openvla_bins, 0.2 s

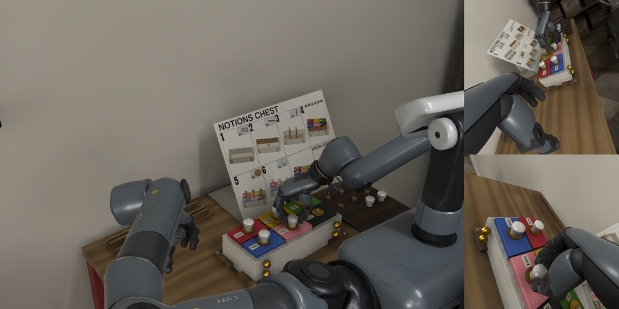R 155 162 1354, 1 87 50, -96 -13 25, 20, tips 15 27 123, 25 64 125, 6 64 125, -14 42 56. L -111 207 1096, 0 86 50, -43 45 -78, 66, tips 17 -6 124, 27 -88 125, 6 -88 125, -13 -40 67. Base. Camera 936, 0 -87 -50

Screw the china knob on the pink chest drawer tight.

127 128 128 128 187 162 14 128 128 128 128 128 128 128 128 128 128 128 128 128 128 128 128 128 128 175 128 128 128 128 128 128 128 128 128 128 128 128 128 128 128
